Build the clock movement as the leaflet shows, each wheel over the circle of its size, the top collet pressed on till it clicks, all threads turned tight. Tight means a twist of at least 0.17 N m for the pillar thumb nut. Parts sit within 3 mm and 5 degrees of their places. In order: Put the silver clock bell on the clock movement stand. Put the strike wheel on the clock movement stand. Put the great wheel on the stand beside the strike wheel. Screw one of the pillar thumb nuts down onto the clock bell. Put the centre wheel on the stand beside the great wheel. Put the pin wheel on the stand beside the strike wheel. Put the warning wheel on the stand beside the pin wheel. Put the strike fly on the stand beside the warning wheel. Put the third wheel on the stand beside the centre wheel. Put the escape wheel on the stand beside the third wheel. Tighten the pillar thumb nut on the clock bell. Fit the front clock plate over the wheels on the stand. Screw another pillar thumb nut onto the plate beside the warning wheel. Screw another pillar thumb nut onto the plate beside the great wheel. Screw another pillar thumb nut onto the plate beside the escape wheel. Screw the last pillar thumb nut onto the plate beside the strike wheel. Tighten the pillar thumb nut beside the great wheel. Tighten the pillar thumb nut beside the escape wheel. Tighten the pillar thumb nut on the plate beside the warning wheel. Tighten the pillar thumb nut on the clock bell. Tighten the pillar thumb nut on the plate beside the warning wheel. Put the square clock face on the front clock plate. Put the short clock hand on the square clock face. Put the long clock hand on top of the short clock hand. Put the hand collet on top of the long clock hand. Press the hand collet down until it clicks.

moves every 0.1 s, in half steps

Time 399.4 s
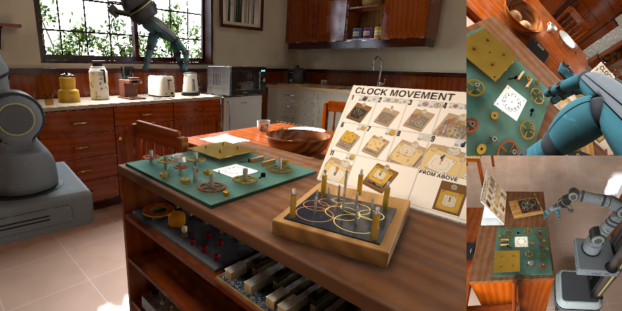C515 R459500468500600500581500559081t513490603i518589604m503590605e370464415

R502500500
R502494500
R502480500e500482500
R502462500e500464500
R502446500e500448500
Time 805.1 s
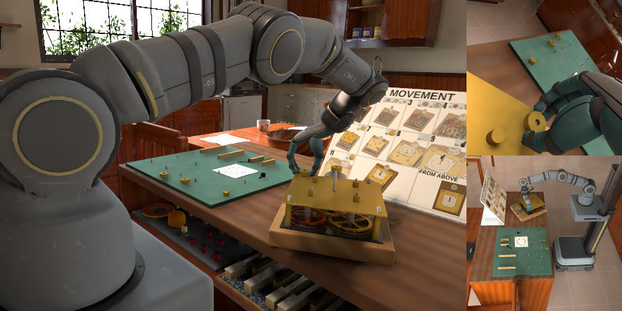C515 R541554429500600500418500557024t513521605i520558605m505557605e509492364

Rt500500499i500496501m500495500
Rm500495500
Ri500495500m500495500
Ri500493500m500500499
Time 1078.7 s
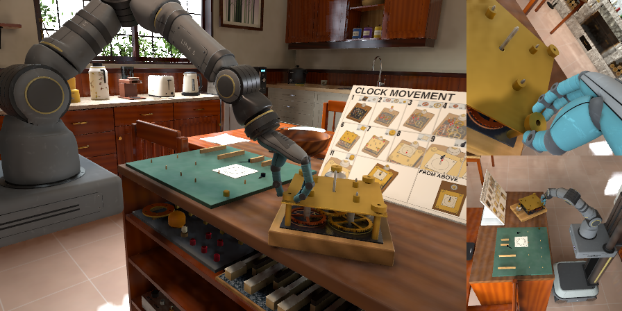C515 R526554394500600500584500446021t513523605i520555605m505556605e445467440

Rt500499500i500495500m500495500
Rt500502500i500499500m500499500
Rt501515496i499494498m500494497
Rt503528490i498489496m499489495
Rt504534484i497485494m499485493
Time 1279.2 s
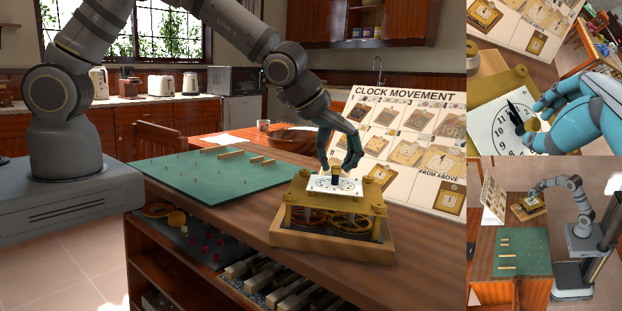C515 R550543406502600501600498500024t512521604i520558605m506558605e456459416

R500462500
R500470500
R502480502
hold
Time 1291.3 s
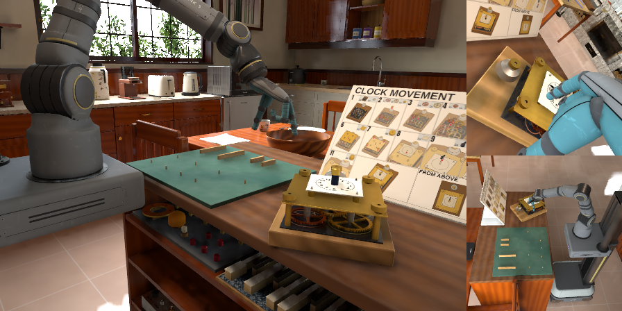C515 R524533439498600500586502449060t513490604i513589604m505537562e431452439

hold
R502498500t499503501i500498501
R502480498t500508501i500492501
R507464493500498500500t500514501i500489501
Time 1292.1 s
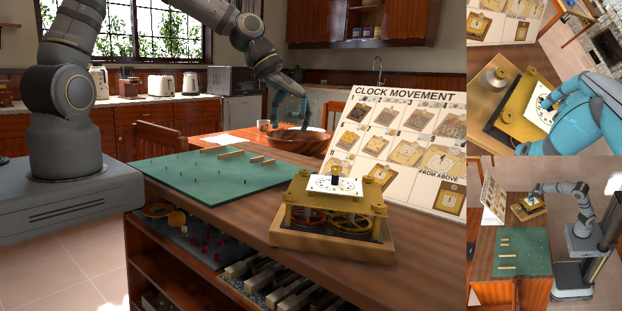C515 R531530432498600500589502454033t513508605i513570605m505537562e436452436

R610552388500474498500t500512500i500488500
R606554391501476496500t500509500i500495500
R585552413501482496500t500501500i500496500
R559546439503488496500t500503500i500497500
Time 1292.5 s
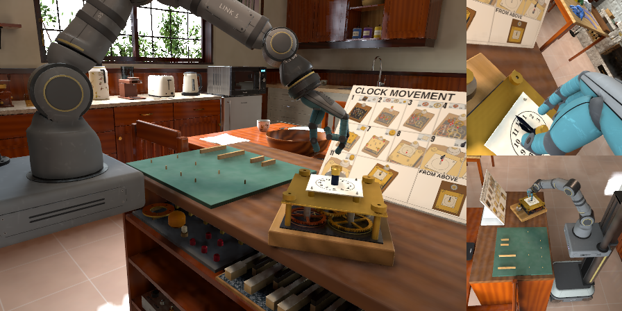C515 R548538415499600500594501466017t513519605i513560605m505537562e452458431

R531534466t501508498i501490498m500500499
R514518486500496498500t500502500i500499500m500500501
Rt501509498i501492498m500500499
Rt499498501i499503501m500500501
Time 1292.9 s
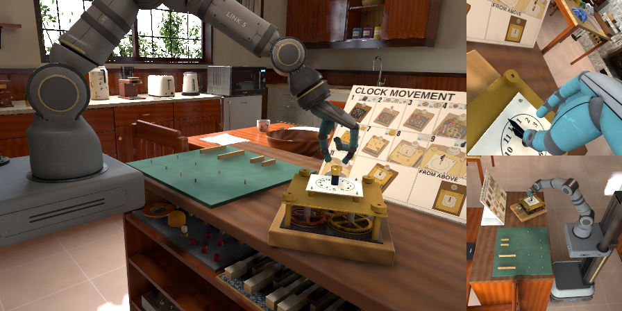C515 R552542411500600500595500469008t513525604i514554604m505536562e457460428

hold
hold
R500484500t500492500i500507500
R500464500t500491500i500509500
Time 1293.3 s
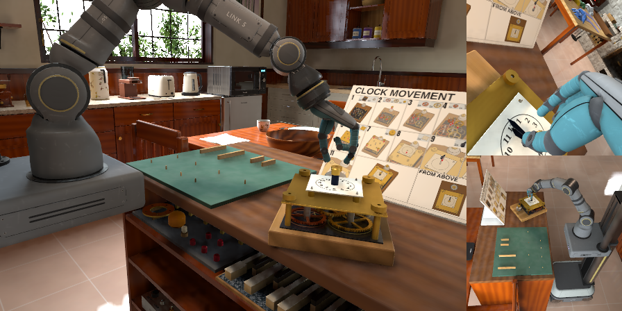C515 R552541411500600500595500469016t513519605i513559605m505537563e457460428

R496430499
R488404500
R457398502
R423408504
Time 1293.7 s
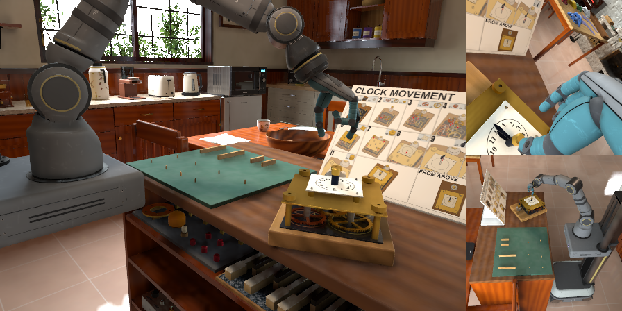C515 R549527411500600500595500469025t513514605i513565605m505537563e451456427

R393434503
R383456502
R397478502
R419488503
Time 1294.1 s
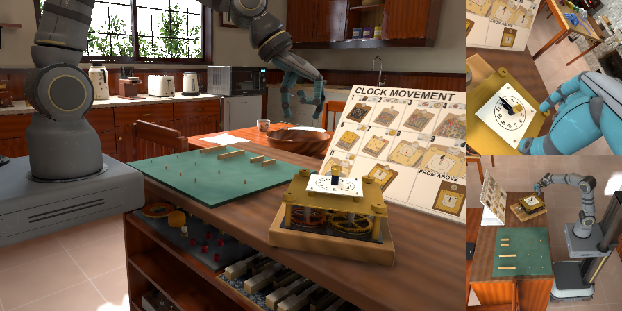C515 R531520411501600500595499469025t513514605i513565605m505537563e433448420

R451496501
hold
hold
hold
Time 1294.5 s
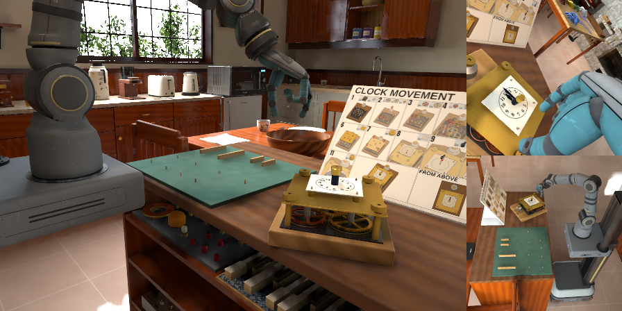C515 R527519411500600500595500469025t513514605i513565605m505537563e427447416

hold
hold
hold
hold
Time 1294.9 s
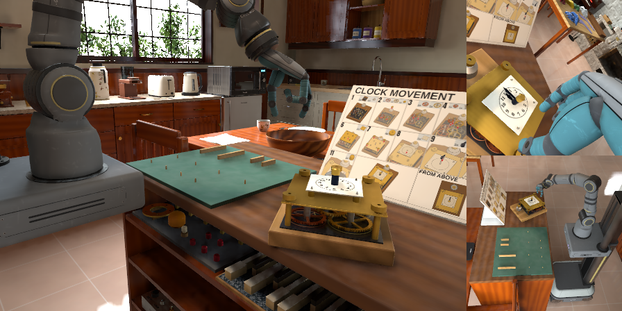C515 R527519411500600500595500469025t513514605i513565605m505537563e427447416

hold
hold
hold
hold
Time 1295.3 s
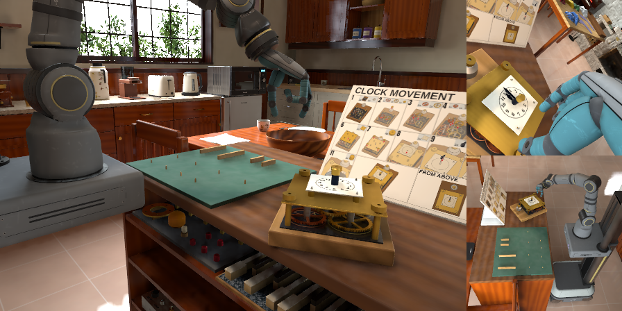C515 R527519411500600500595500469025t513514605i513565605m505537563e427447416

done
